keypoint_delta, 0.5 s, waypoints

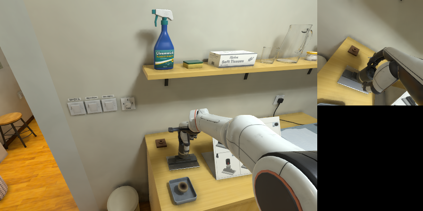R 141 578 604, 2 100 0, -3 0 100, 67, tips 21 22 176, 34 110 178, 9 110 178, -14 57 93, -30 55 84. Base. Camera 1599, 0 48 88, 100 0 0

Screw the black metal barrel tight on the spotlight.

R502500499513501521478500481t500511500i500489500m500489500r500500499l500500500 B500500500
